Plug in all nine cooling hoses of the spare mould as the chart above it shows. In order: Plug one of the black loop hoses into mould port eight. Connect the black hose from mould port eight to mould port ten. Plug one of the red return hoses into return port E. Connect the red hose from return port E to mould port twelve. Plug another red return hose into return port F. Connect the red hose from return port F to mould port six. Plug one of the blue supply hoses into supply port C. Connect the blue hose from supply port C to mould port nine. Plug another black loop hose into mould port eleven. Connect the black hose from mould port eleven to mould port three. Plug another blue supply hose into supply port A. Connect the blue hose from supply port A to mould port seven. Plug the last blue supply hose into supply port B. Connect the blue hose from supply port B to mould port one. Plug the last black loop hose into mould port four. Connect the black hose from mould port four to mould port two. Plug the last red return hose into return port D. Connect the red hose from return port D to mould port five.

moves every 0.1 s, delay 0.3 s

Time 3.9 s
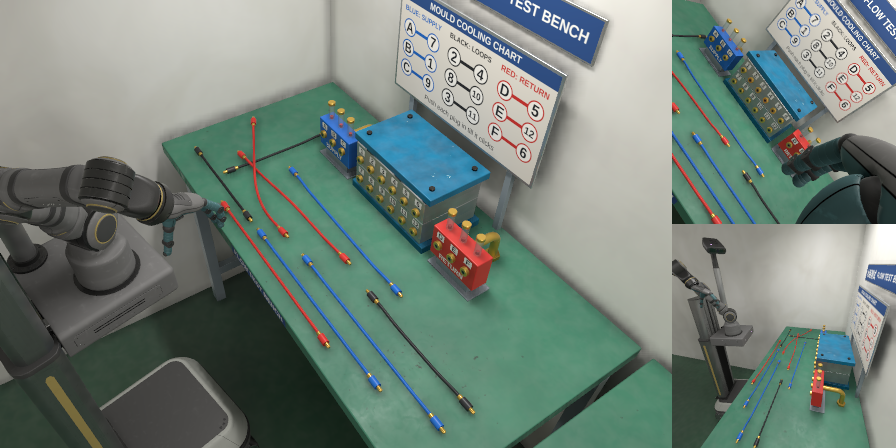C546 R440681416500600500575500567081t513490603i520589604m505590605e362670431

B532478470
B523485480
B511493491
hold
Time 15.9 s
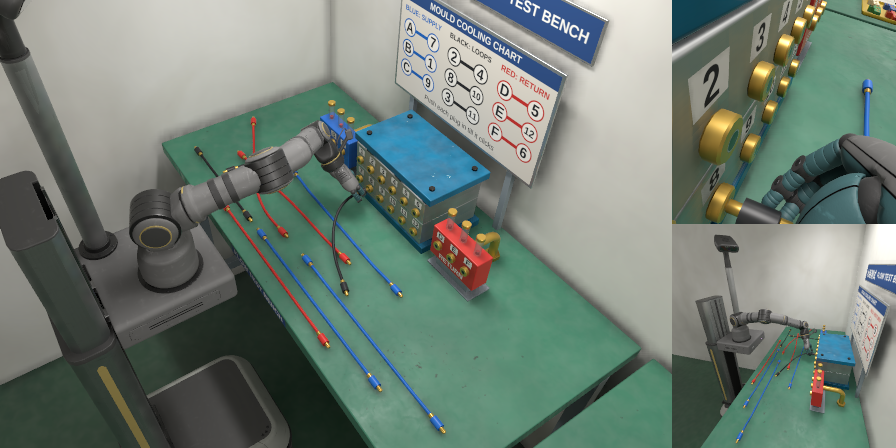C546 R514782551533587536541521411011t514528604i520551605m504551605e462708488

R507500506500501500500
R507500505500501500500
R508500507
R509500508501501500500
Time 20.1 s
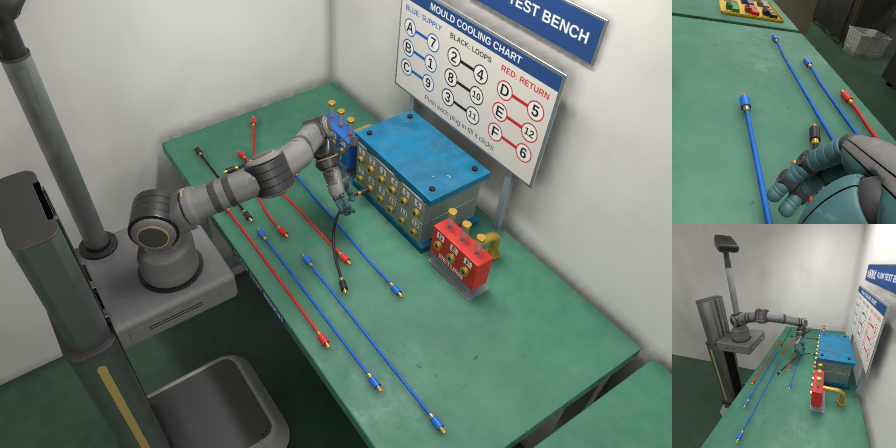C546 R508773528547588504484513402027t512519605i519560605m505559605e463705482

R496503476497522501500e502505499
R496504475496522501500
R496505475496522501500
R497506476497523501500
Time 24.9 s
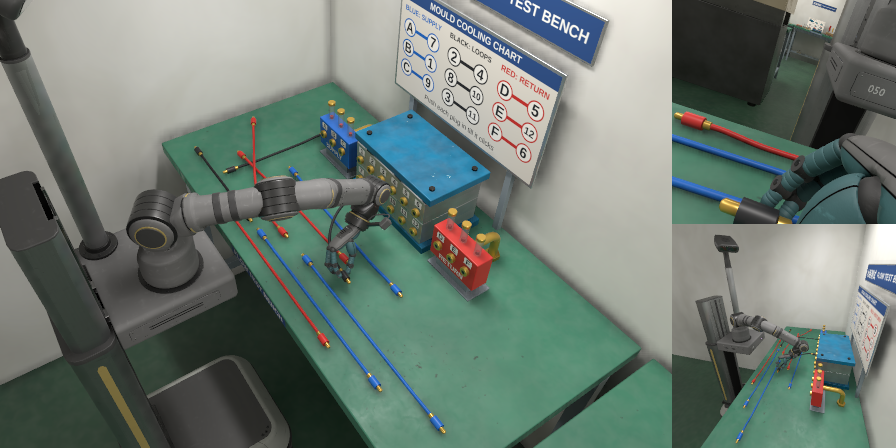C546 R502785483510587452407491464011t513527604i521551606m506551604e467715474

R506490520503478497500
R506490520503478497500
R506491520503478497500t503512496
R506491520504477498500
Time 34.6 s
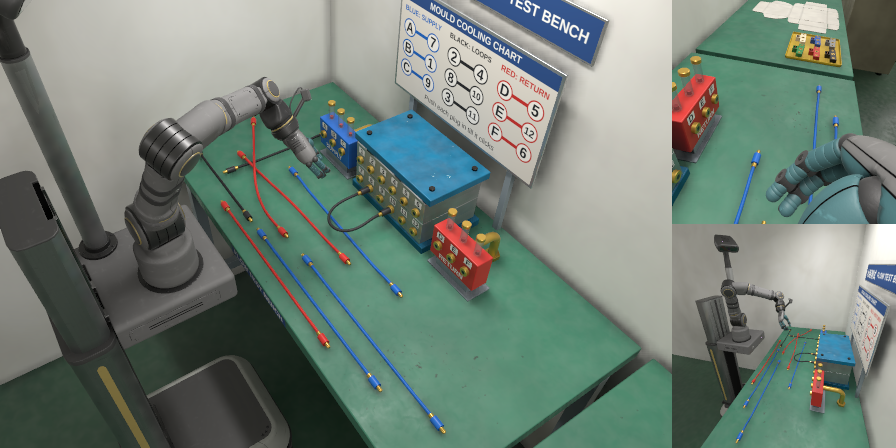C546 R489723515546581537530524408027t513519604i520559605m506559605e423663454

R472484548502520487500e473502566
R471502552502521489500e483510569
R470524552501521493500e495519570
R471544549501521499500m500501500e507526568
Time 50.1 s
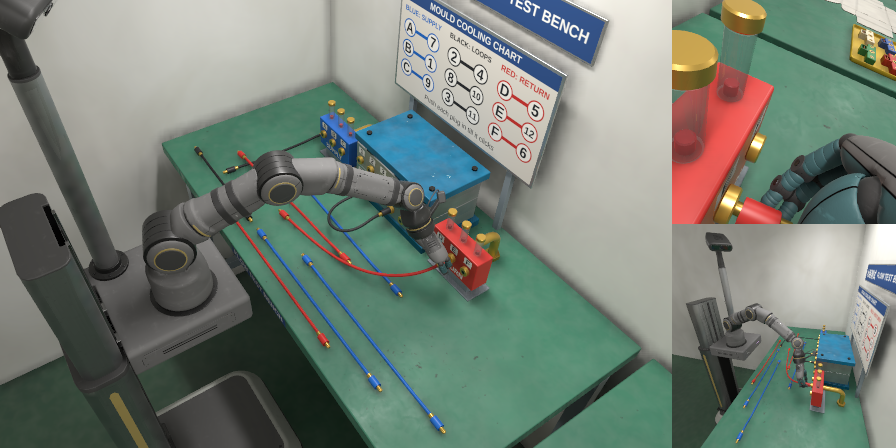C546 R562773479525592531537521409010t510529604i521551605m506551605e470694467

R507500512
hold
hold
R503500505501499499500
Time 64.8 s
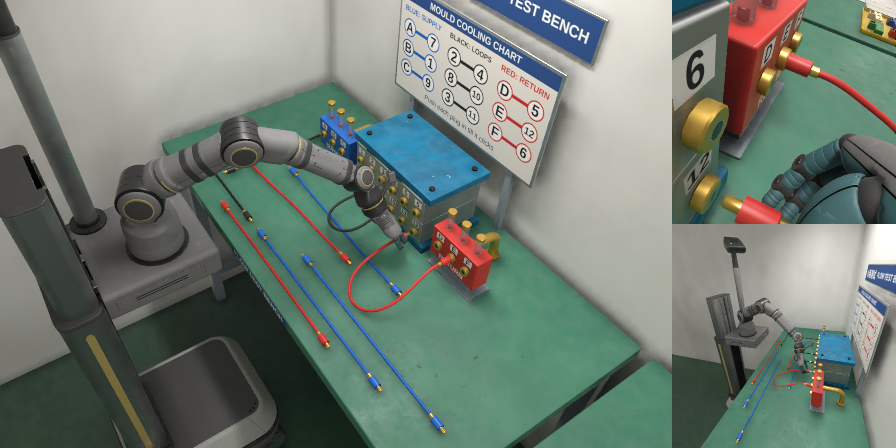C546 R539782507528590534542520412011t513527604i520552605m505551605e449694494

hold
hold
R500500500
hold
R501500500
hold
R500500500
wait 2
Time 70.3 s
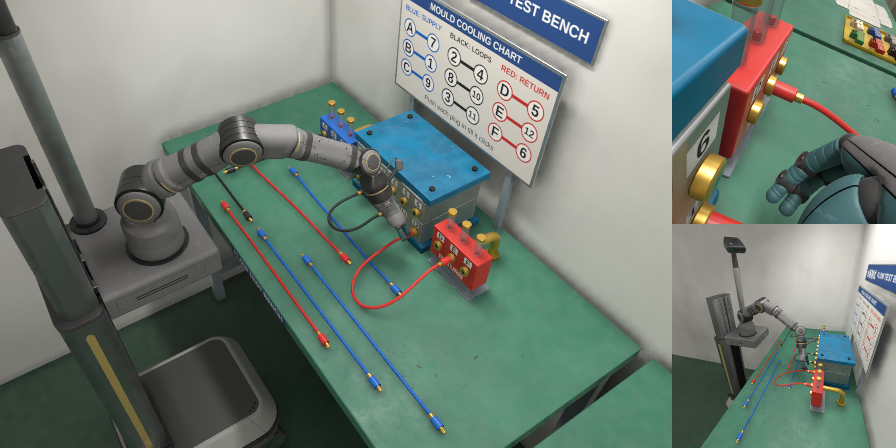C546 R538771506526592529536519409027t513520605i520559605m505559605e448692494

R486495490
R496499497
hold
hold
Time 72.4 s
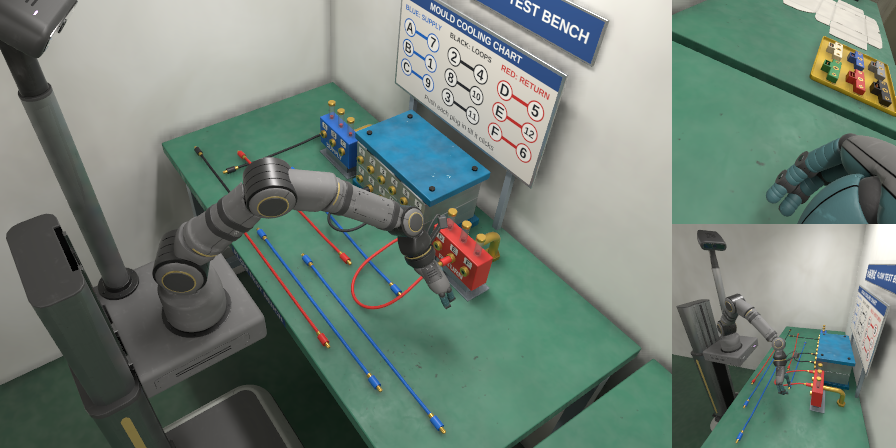C546 R558765448525592529537519409027t513520605i520559605m505559605e469677440

hold
hold
hold
hold
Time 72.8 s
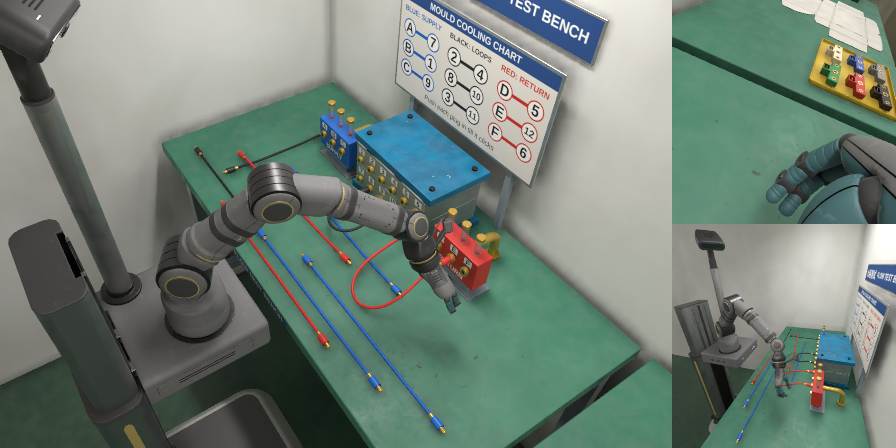C546 R559764446525592529537519409027t513520605i520559605m505559605e470677438

R489499511499505499500
R478499522499510499500
R469499532498516499500
R466500535498519499500
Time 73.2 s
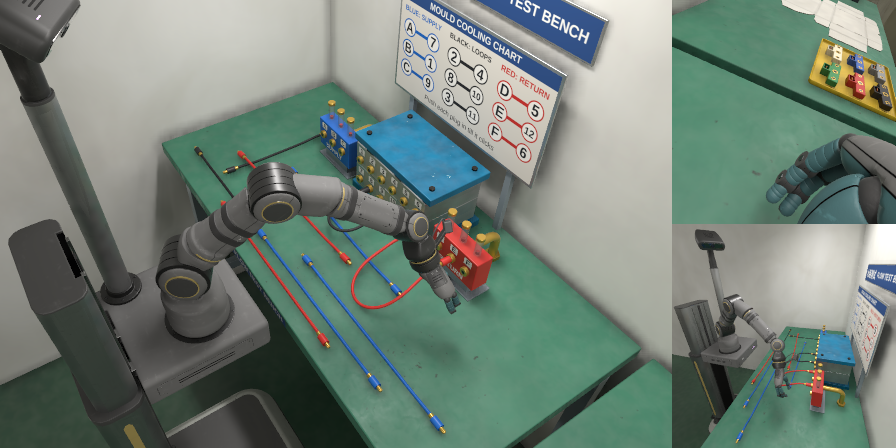C546 R559765446525592529537519409027t513520605i520559605m505559605e470677438

R465501535497521498500
R466502534497521498500
R467502533497521499500
R469503533497521499500
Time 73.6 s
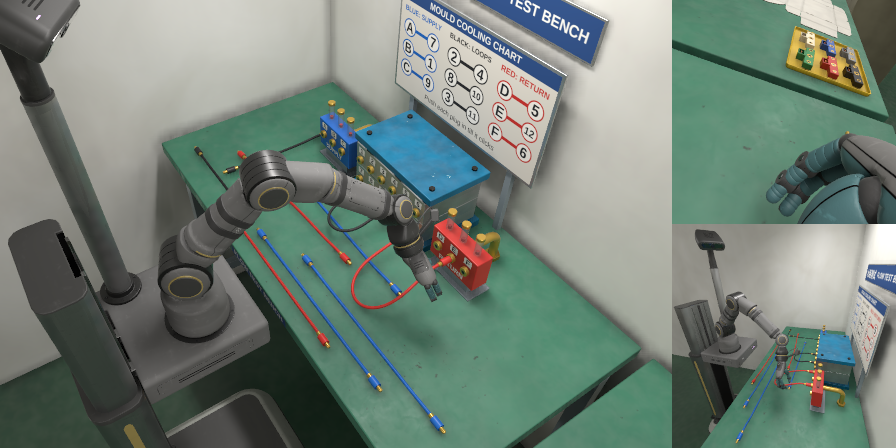C546 R552764454530592524524517404027t513520605i520559605m505559605e467675445

R469504533497521500500
R469505532497521500500
R469506532497521500500
R470507532497521500500
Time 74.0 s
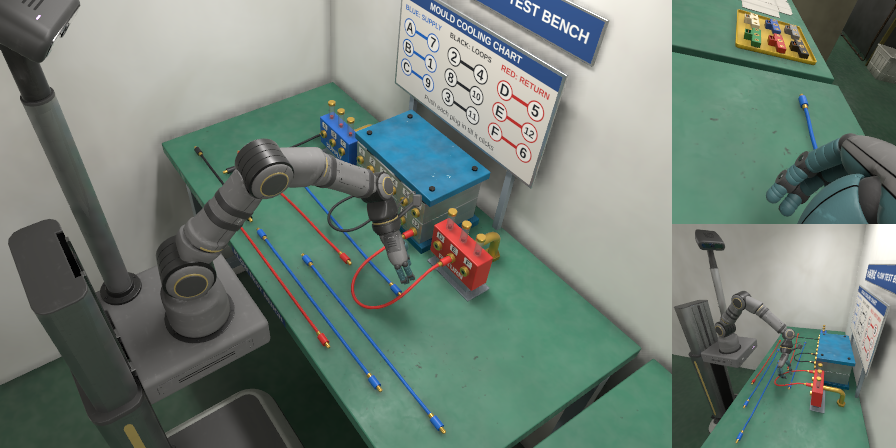C546 R540765466537592512499514401027t513520605i520559605m505559605e465676453

R470508532497521500500
R471510531497521500500
R471511531497521500500
R471513531497521500500
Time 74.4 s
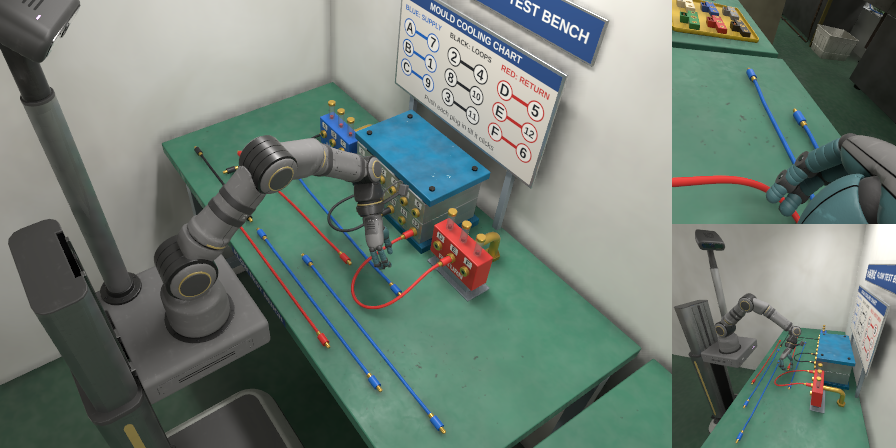C546 R527767479539592497469510405027t513520605i520559605m505559605e466681461

R471515531497521501500
R470518531498521501500
R470523532498521501500e508538517
R471527531498520501500e511544513
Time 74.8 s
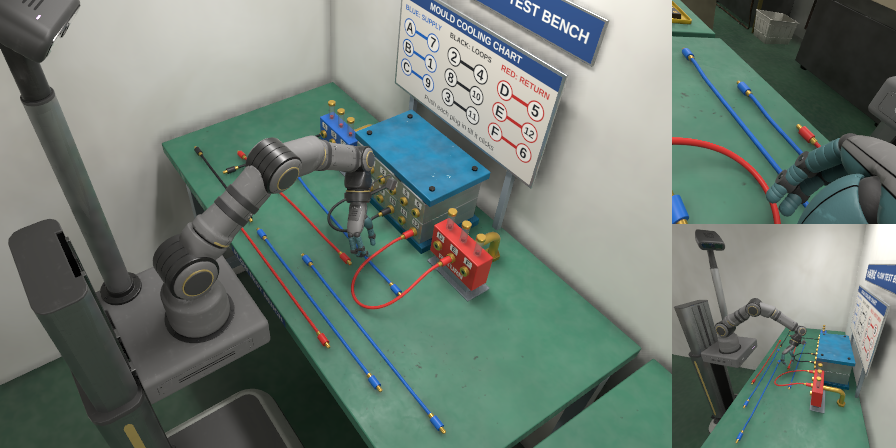C546 R516771490537591483446507416027t513520605i520559605m505559605e468689470

R475528527498518501500e509544511
R480525521498514501500e503538510
R487516512499509501500
R494508505
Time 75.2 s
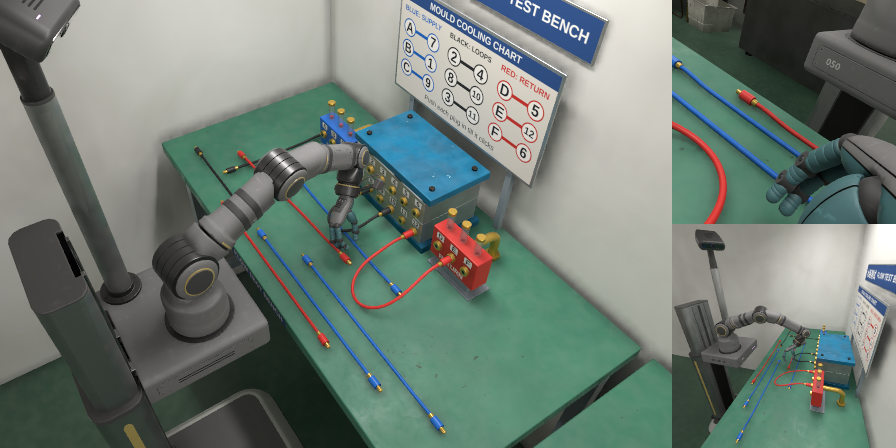C546 R505779502530591471426503433027t513520605i520559605m505559605e470702476

hold
hold
hold
hold
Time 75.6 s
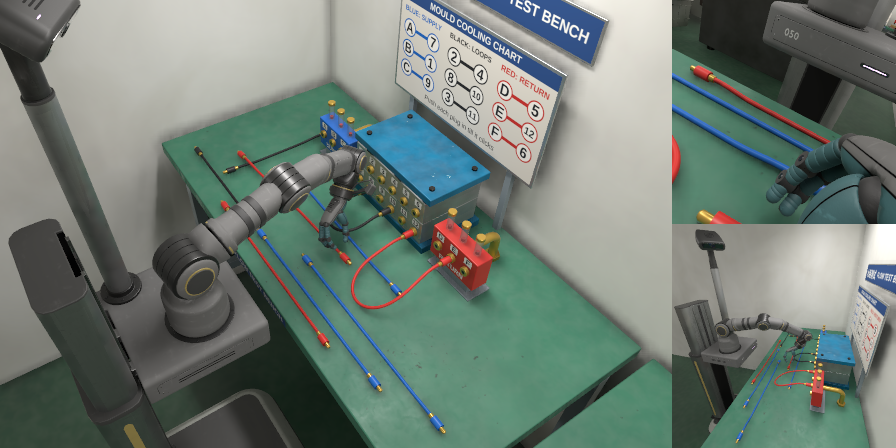C546 R499786507525591466417501444027t513520605i520559605m505559605e471712479

hold
R501499499
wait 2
R503509495502499501500
R506519491503498501500e509506491
R507524489503498501500
R506521491
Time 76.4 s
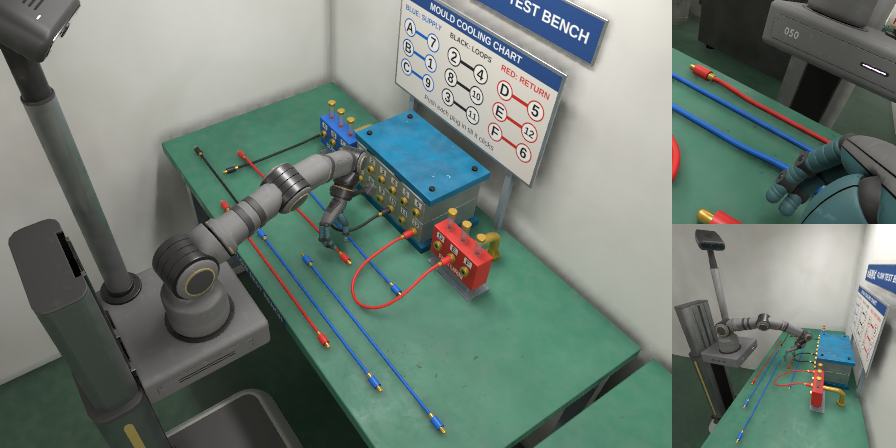C546 R500786507525591466417501444027t513520605i520559605m505559605e471712479

R503513495
R502506498
hold
Rt500504500i500497500m500498501
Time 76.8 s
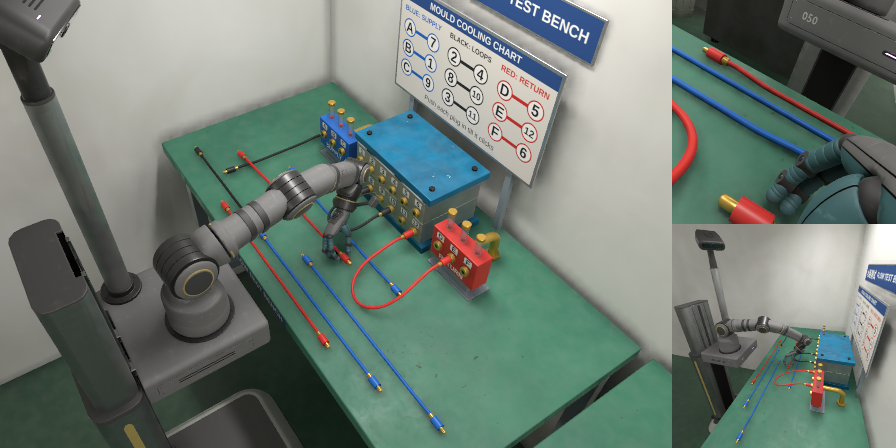C546 R502794504524592469418502442027t513520605i520559605m505559605e474715477

Rt500506500i500495500m500493501
Rt500506500i500495500m500490501
Rt500505500i500494500m500493501
Rt500505500i500494500m499495500
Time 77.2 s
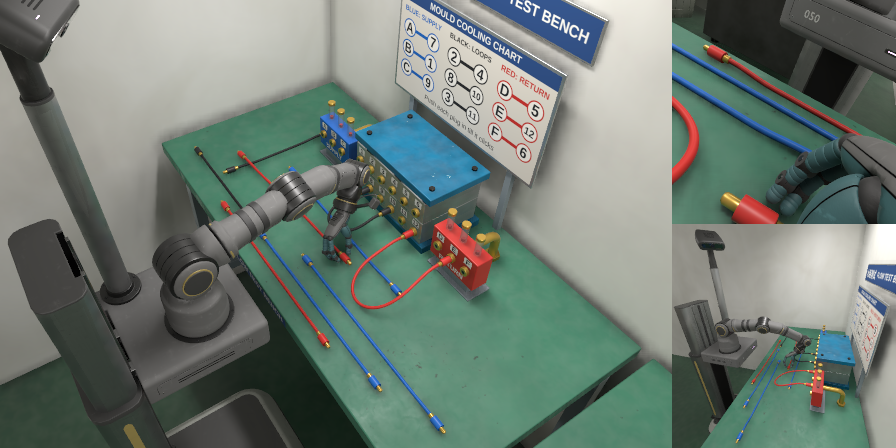C546 R502794504524592469418502442026t513520605i520558605m506559604e474716477

Rt500504499i500498500m499499500
Rt501511496i499496498m499496498
Rt502518493i499493497m499493497
Rt502518493i499491496
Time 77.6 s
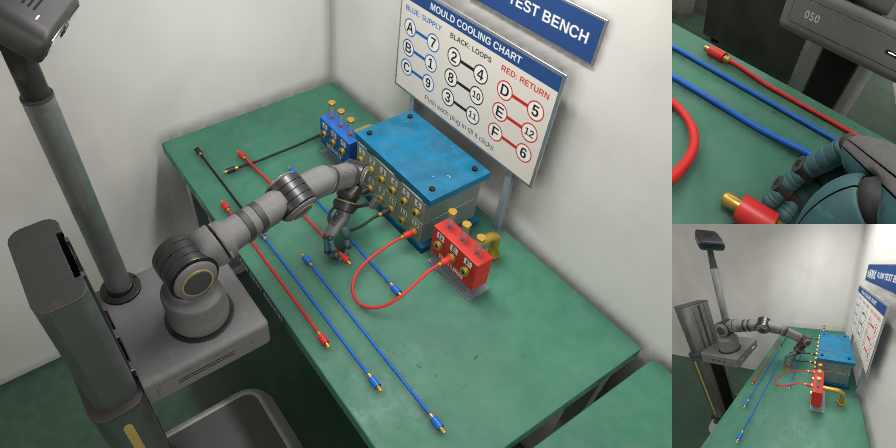C546 R502794504524592469418502442014t513525605i520552606m506551605e474716477

Ri499490496m500492497
hold
Ri498490497
hold
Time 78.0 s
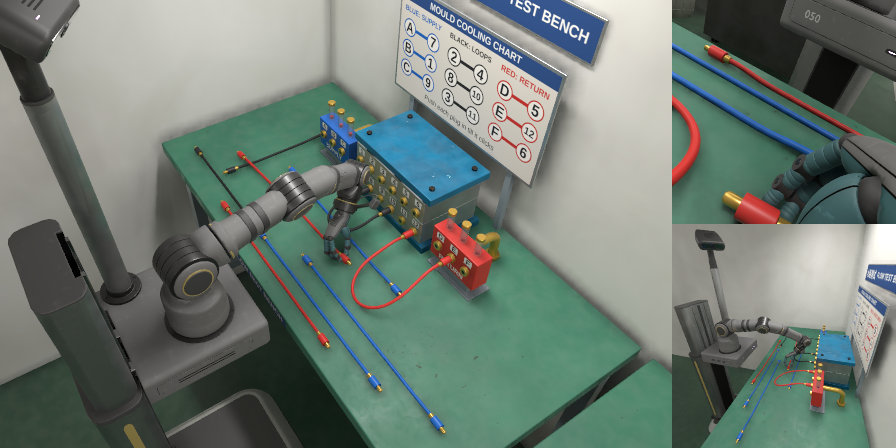C546 R502794504524592469418502442011t513528604i520553605m505551604e474716477

hold
hold
Re503503497
Re506506494
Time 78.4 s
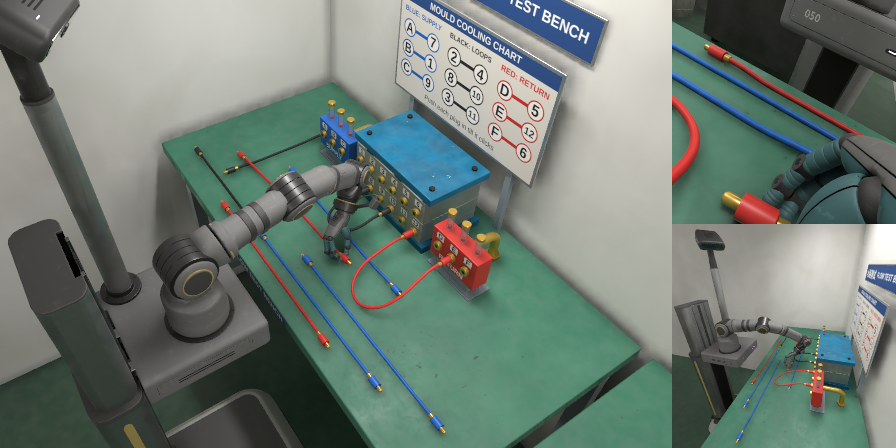C546 R502794504524592469418502442011t513528604i520552605m506551604e474716477

Re509510491
Re510512488
Re509512488
R500491499502500498500e510498486
R500476499504500495500e509478480
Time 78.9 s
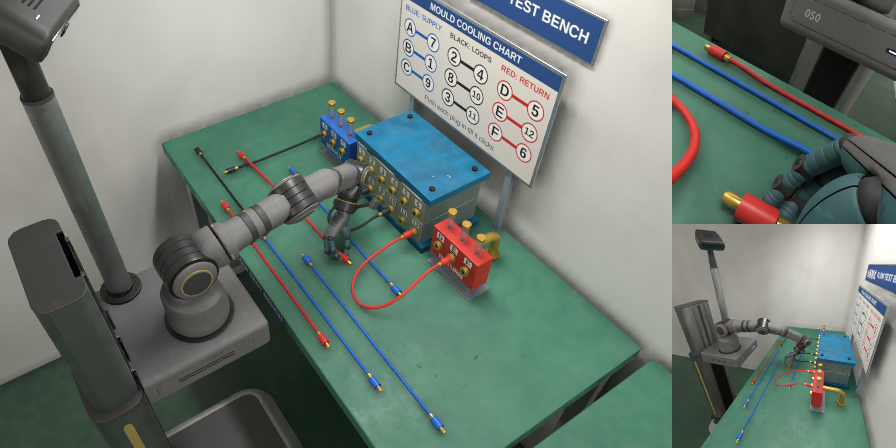C546 R502794504524592469418502442011t513528604i520552605m506551604e476718475

R499460498507500491500t501513495i498491497m499494498e509459475
R499450498508500489500t501511497i499492498m499495499
R498446498509500488500t501513496i499492497m499495498
R498445499509500487500t502515495i499491497m499494497
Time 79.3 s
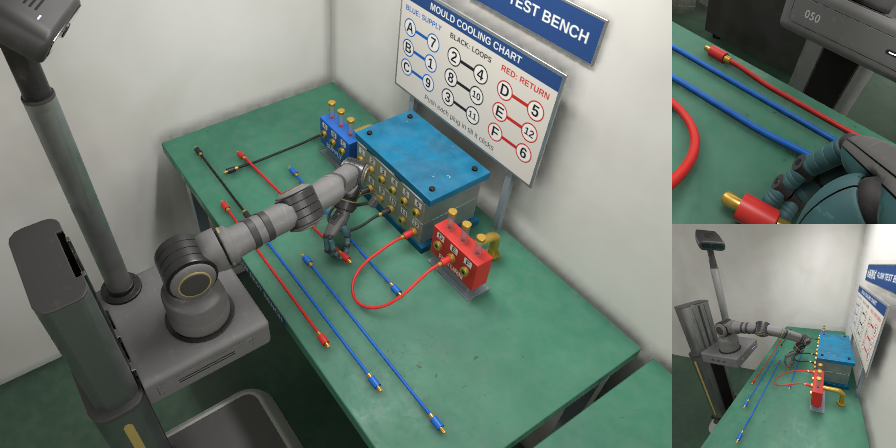C546 R502791504526592471419505442011t513528604i520552605m506550604e479717470

R495445501509500487500t502512496i498493498m500495498
R493444504509501487500t502514496i498493498m500495498
R488444509509501487500t502513496
R484445515509500487500t501512496
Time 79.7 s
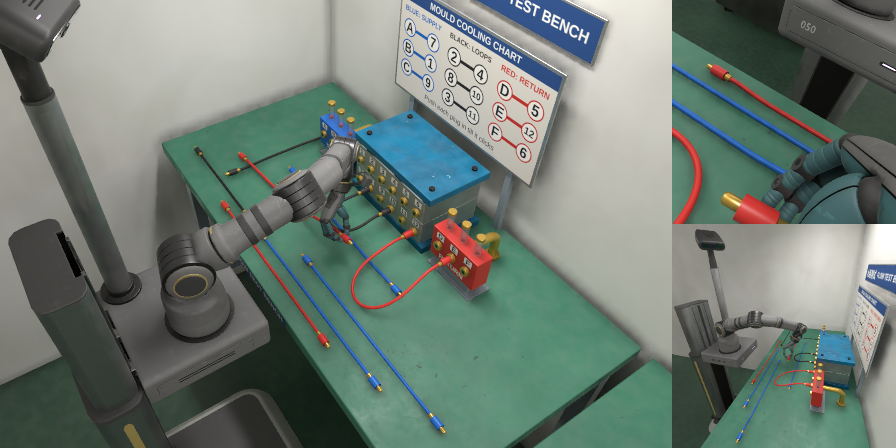C546 R502775504538590480420521443011t512527604i520552605m505550605e479699460

R478447521509500488500
R475449525509500488500e478477501
R472450528509500488500
R470451530508500488500
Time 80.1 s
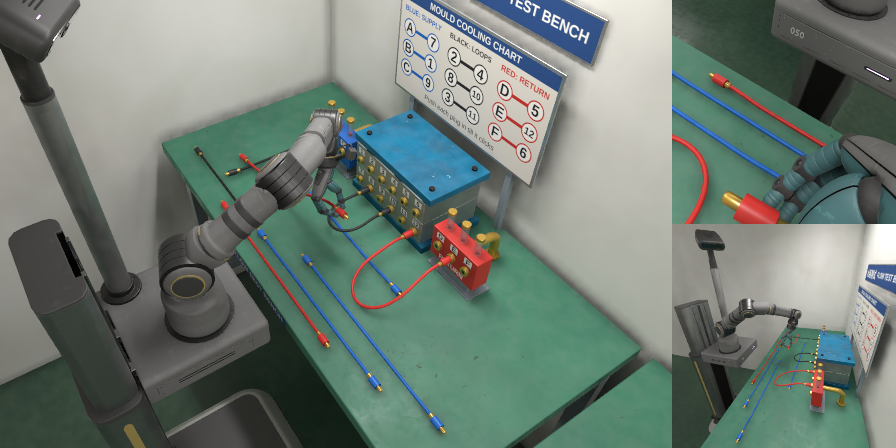C546 R498752507555583491426543448011t513528604i520552605m505550605e472684454

R469452532508500489500
R469452532508500489500
R471452531509500488500
R471452531509500488500
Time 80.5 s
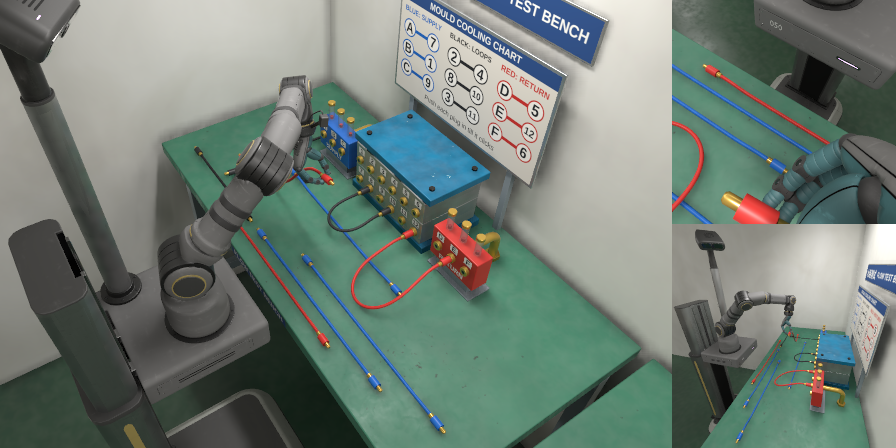C546 R489734517567574500434560454011t513528604i520552605m505550605e464676455

R471453531509500488500
R470453531509500488500t502513496i499492497
R470452530509500488500t502515495i499491497m500494497
R471451528509499488500t502517494i499490497m499493497
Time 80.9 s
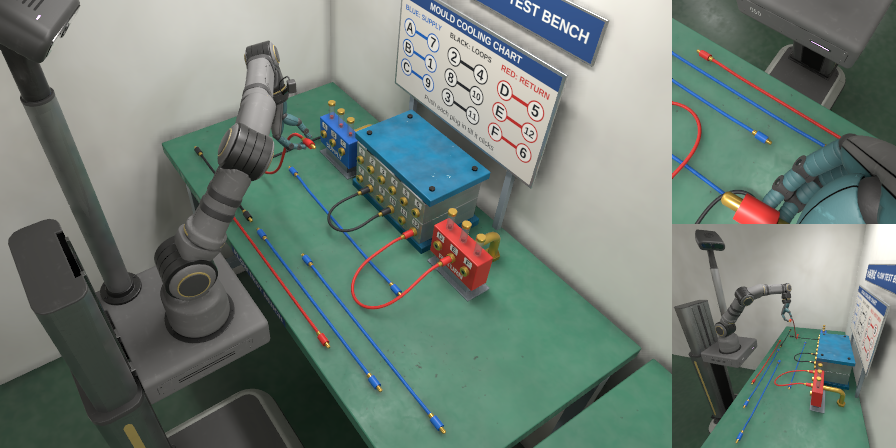C546 R478716529577563507444573461011t512528604i520552605m505550605e456672461

R480453513508494489500
R492456491507488491500
R506468471505485495500
R515484461501485499500t502514496i499493498m500494498e496471440
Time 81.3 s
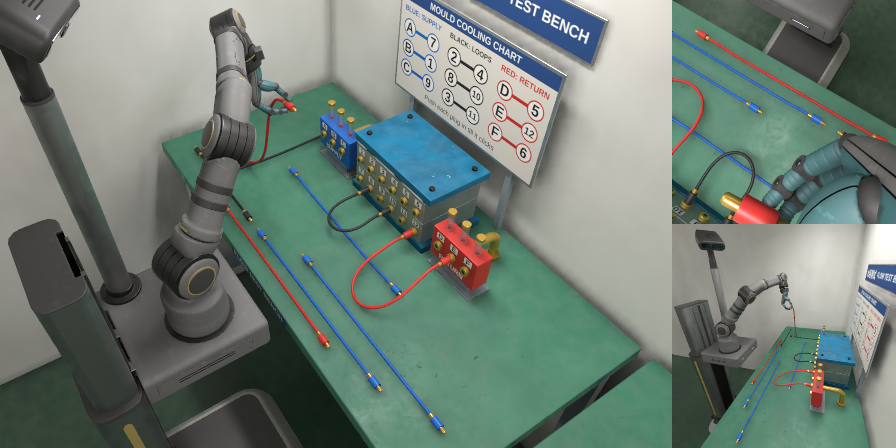C546 R467698541586550513456584469011t512528604i520552605m506550605e446673471

R520498460498487501500t503516495i498492497m500493497e488475441
R521505464497488502500t503518494i498491497m500492497e478481450
R522510469496490503500t503519493i498490497m500491496e480487460
R522513472495491503500e498496469
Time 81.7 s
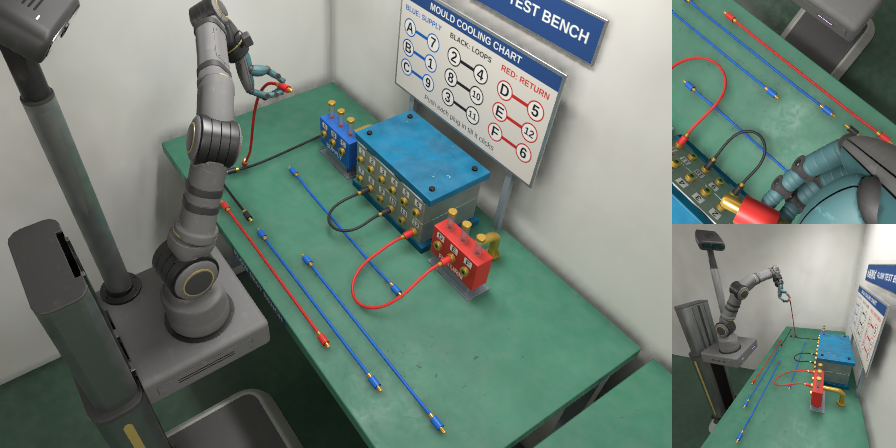C546 R467686535586542530467589469011t512528604i520552605m505551605e443665457

R524513473495491504500e519502472
R530517470494489505500t502514495i499492497m499493497e533508469
R537524467492487506500t502513496i499493497
R543531466490485506500t502514495i499492497
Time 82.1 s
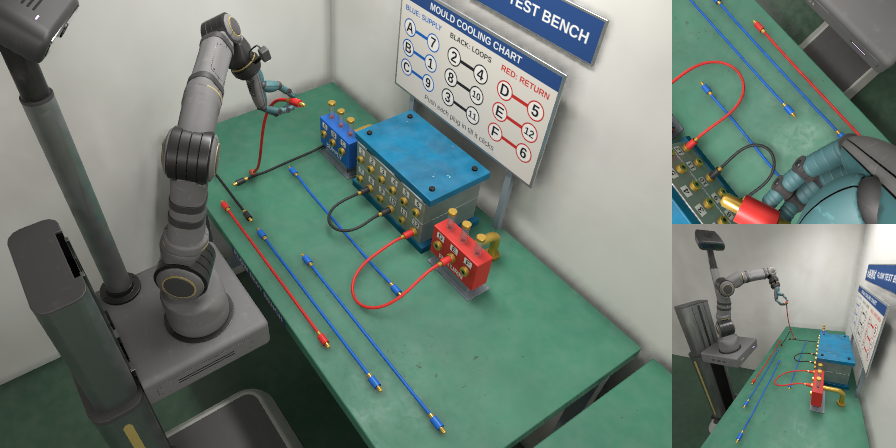C546 R474689524579546540470587460010t512528604i520552606m505551605e437659442

R546535467489485506500t503516494i498491497m500491496
R546537468488485505500t503518493i498490497
R545538468487485505500t503519493i498489497m500490496
R545538469487485504500e516513485
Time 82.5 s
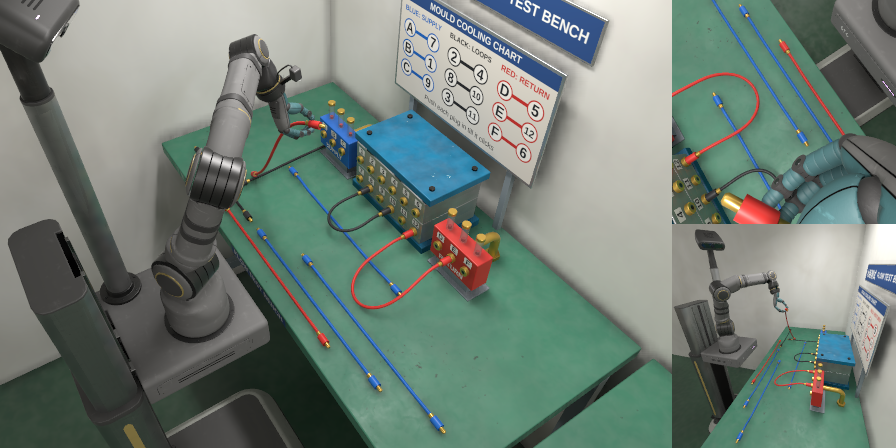C546 R485697513569555547472581448011t512528604i520552605m505551605e450663430

R545537469487485504500e512511489
R545537469487485503500
R544537469487485503500
R545538470487485502500
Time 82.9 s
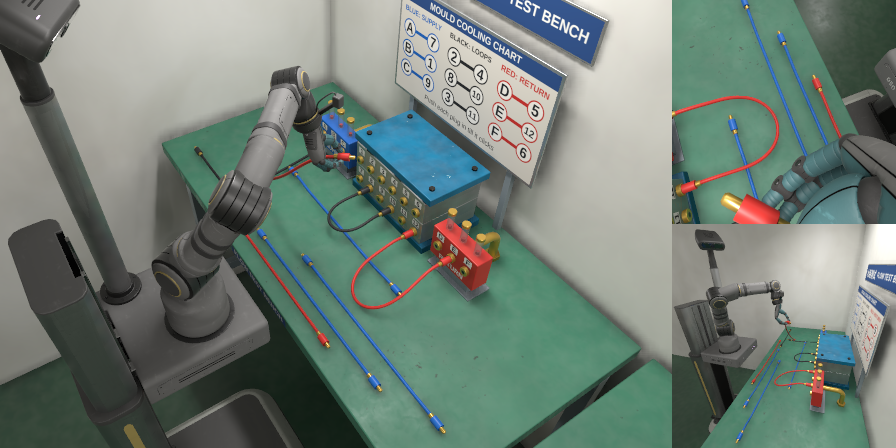C546 R501712502556566550479570431010t512528604i520552606m506551606e459669423

R545538470487485501500
R544538470487485500500
R544537470487485499500
R544537470487485499500
